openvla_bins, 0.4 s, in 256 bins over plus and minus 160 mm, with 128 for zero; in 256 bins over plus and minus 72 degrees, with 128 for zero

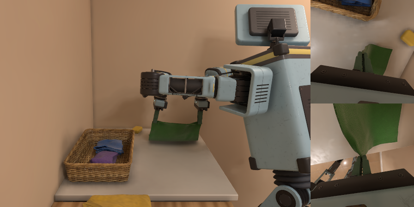R 240 98 1373, -2 98 22, -6 -22 97, 4. L -1 92 1361, -20 96 21, -5 -22 97, 4. Base. Camera 1337, 3 -97 -22

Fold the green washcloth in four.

128 128 128 128 128 128 2 129 128 128 128 128 128 1 128 128 128
